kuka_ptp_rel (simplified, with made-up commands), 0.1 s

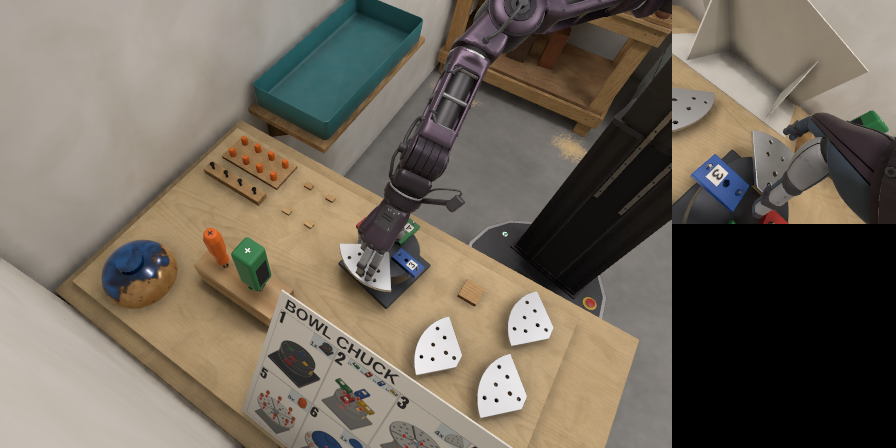R joints 86 31 -119 56 89 -27 25, 672 -213 144, 1 1 -100, 99 15 1, 81, tips 13 -11 103, 20 89 104, 5 90 105, -8 33 55, -18 33 48. Torso joints 802. Base. Camera 978 -6 854, -35 -38 -86, -75 66 2

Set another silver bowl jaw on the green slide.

PTP_REL {A1 -0.10, A2 0.81, A3 1.14, A4 2.46, A5 0.89, A6 0.00, A7 -4.15}
